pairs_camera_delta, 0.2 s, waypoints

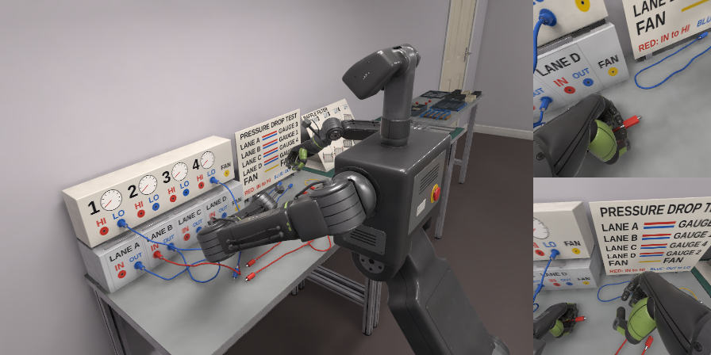R 92 -25 1367, -42 91 3, -48 -24 84, 4, tips 18 33 106, 18 61 108, 6 43 74, -10 40 67, -21 39 60. L -29 203 1347, 25 75 61, 78 22 -59, 0, tips 18 -36 106, 18 -57 108, 6 -43 74, -10 -40 66, -21 -39 59. Base. Camera 738, -6 -91 -42

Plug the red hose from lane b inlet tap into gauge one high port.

R: position x=+0 y=+0 z=+0 rotation rx=+0.1 ry=+0.0 rz=+0.0 thumb thumb_x=+0 thumb_y=+0 thumb_z=+0 index index_x=+0 index_y=+0 index_z=+0 middle middle_x=+0 middle_y=+0 middle_z=+0 ring ring_x=+0 ring_y=+0 ring_z=+0 little little_x=+0 little_y=+0 little_z=+0 | L: position x=+0 y=+2 z=+1 rotation rx=-0.1 ry=+0.0 rz=+0.0 grip=+1 thumb thumb_x=+1 thumb_y=-8 thumb_z=-6 index index_x=+2 index_y=+9 index_z=-6 middle middle_x=+0 middle_y=+0 middle_z=-3 ring ring_x=+0 ring_y=+0 ring_z=-3 little little_x=+1 little_y=+0 little_z=-3
